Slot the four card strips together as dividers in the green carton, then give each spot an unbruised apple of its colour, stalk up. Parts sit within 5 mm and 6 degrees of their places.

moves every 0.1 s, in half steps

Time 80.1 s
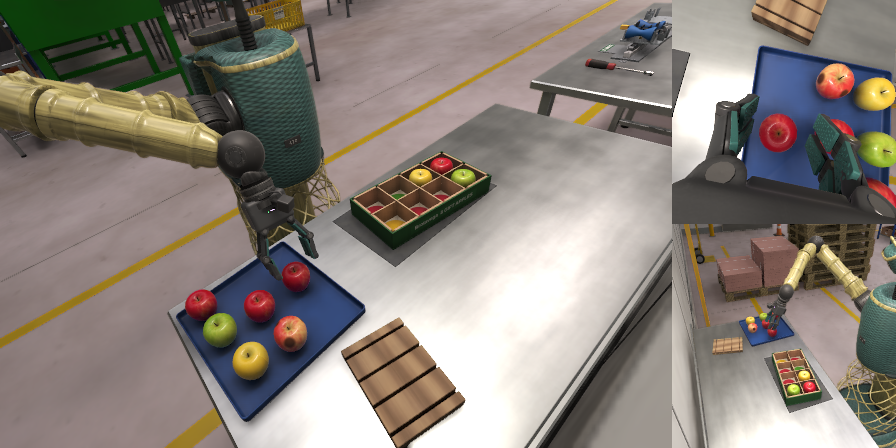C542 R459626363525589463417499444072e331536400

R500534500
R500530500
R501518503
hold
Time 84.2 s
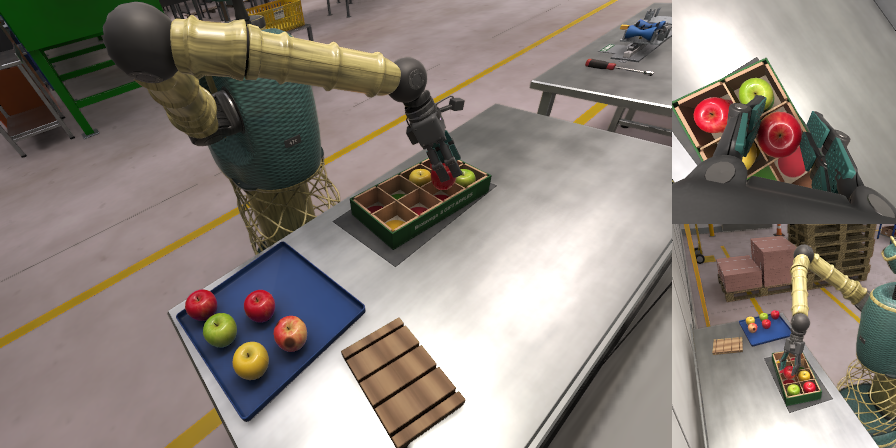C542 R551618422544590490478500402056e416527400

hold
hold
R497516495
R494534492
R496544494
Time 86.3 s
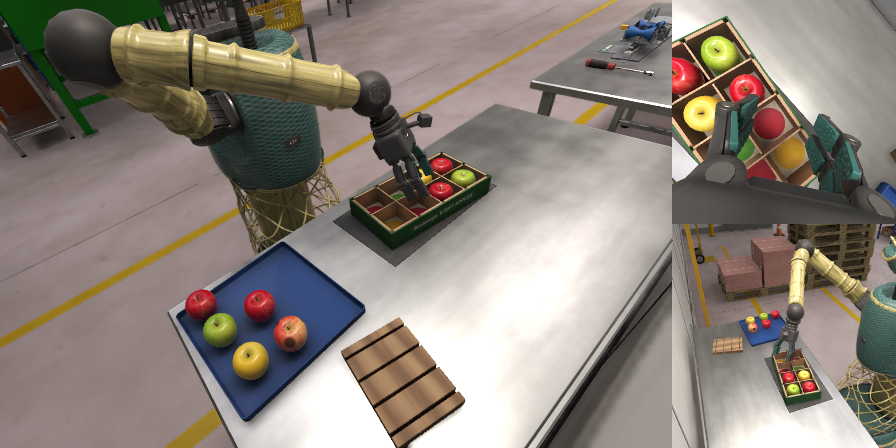C542 R531618407543589486469500405072e395526396

R409500438499514502500
R409500436499514502500
R407500438499516502500
R407500438500516500500
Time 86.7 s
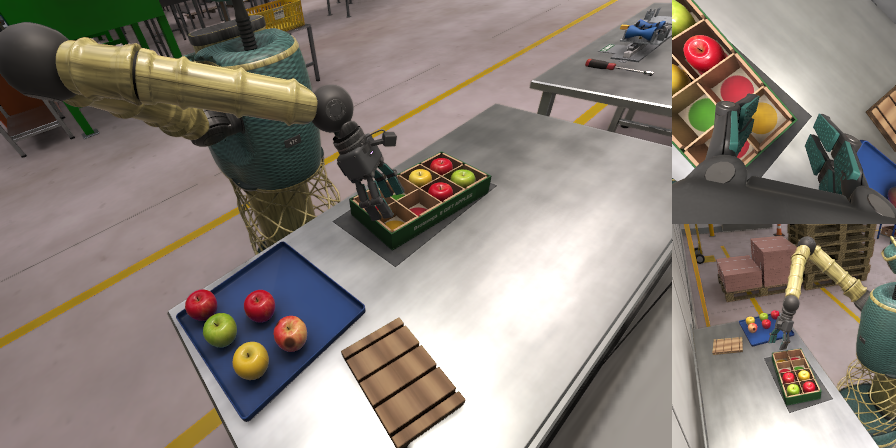C542 R511618393541589481458500409072e374527394

R411500439500514500500
R409500438499514502500
R409500438499514502500
R411500439499514502500
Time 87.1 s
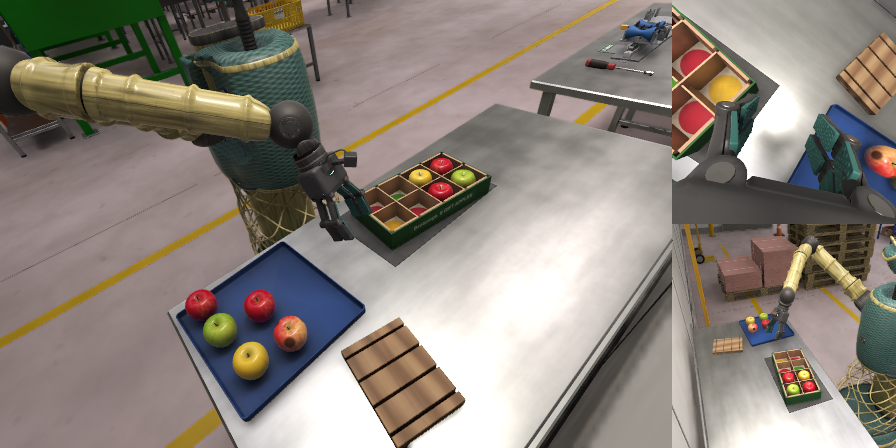C542 R490618380539589477449500414072e353531395

R411500439499516502500
R409500438501516503500
R409500436499514502500
R409500436499514502500
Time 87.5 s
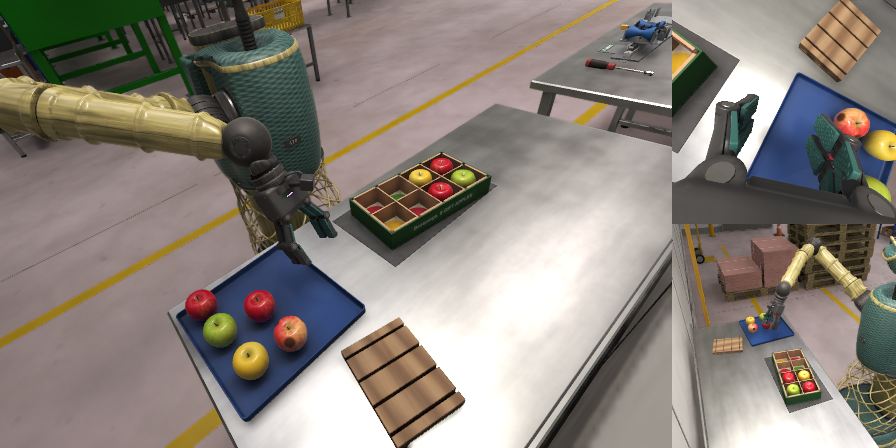C542 R468618364535589473439500421072e334538397

R409500438500516500500
R409500438499516502500e422544514
R409498438499514502500
R411500437499514502500
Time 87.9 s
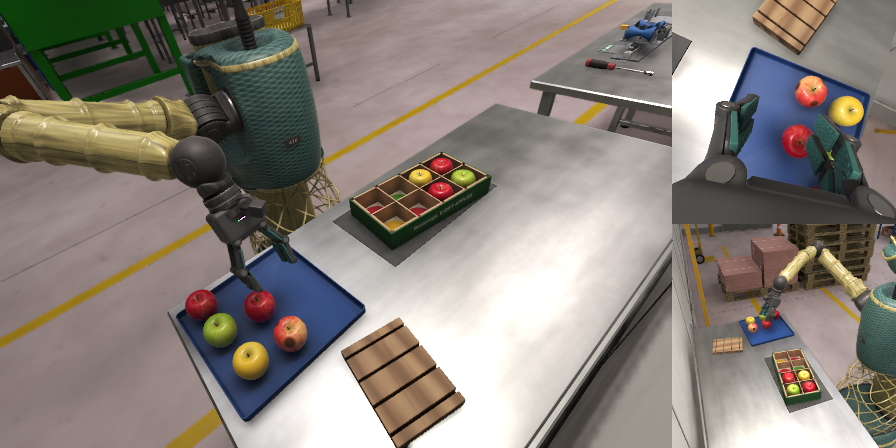C542 R448618351532590470431501428072e316548401

R411502437499516502500
R409504436499516502500
R416512443499514502500
R426518450497512501500
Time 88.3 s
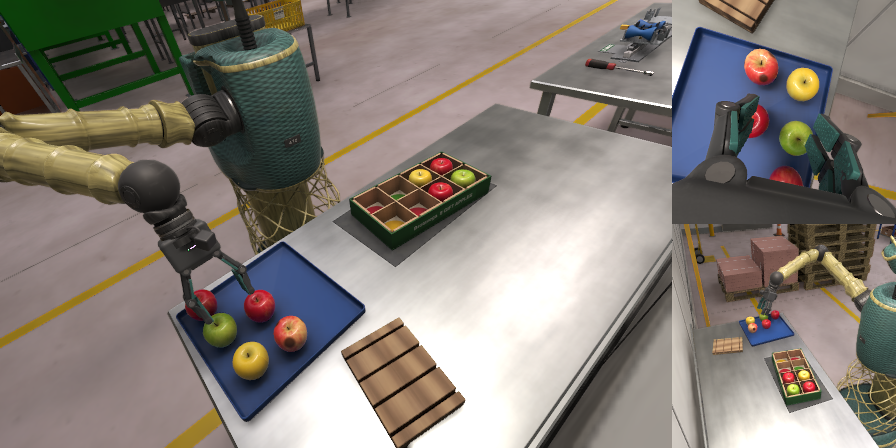C542 R430620339529590467424500435072e303558405

R452522467497508501500
R475522481
R490514492
hold
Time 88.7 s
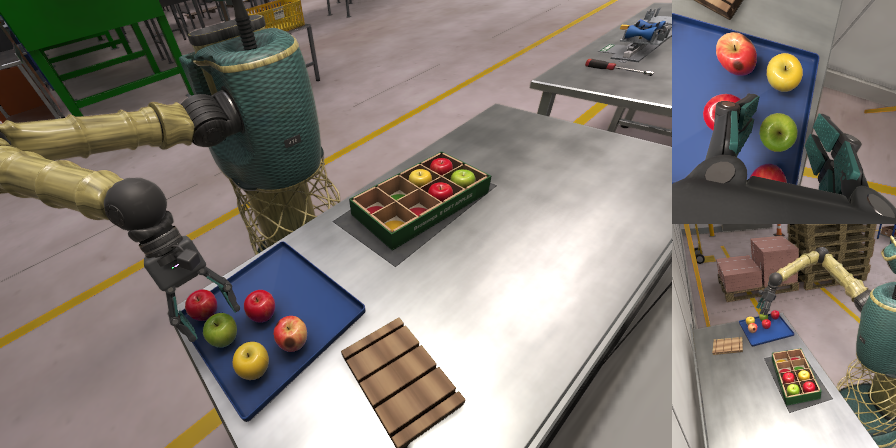C542 R423624334528590465422500438072e299563406

hold
R502498501
hold
R502500501
R502502501
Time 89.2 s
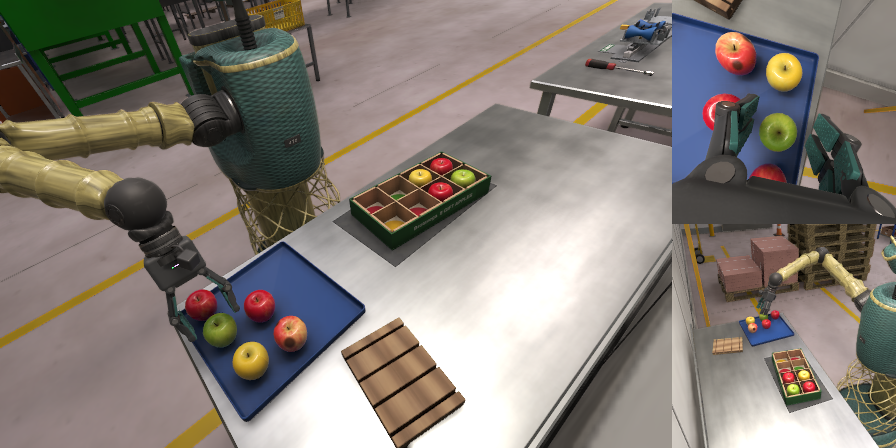C542 R423625334527589465422499438072e299563406

R502514501
R502526501
R500534500
R500530500
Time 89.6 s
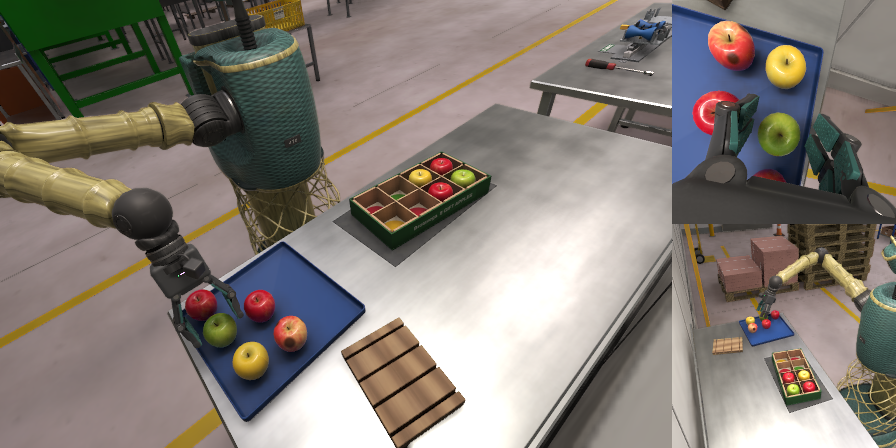C542 R423630333527590465422499438072e299564405

R502518501
hold
R501498503
R501498503500500500482
hold
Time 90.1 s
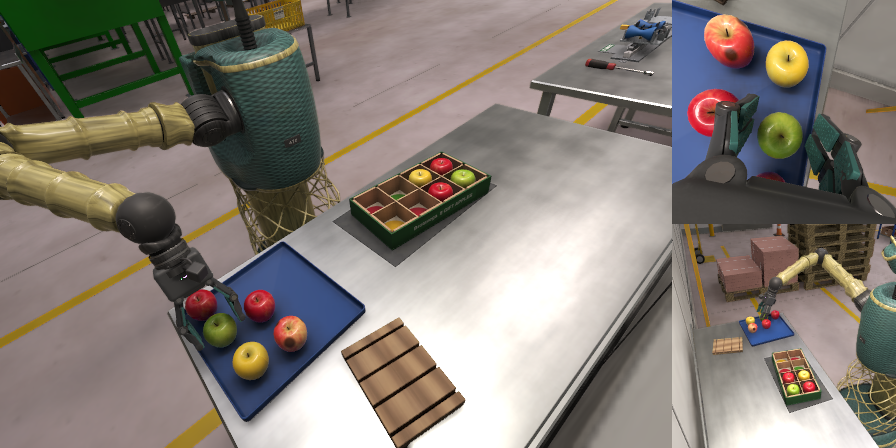C542 R423632333527590465422499438072e300565405

hold
hold
hold
hold
R500482500
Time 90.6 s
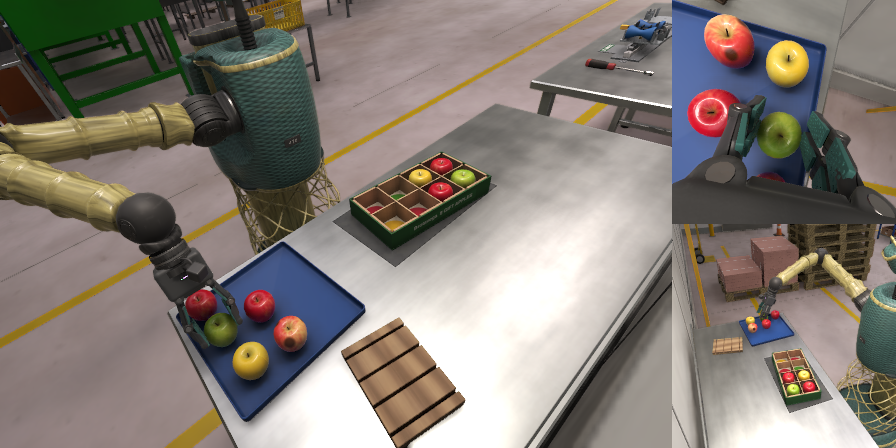C542 R423632333527590465422499438056e300565405

R501462503
R510438509500498500500
R521426520500494500500
R541430537500490500500
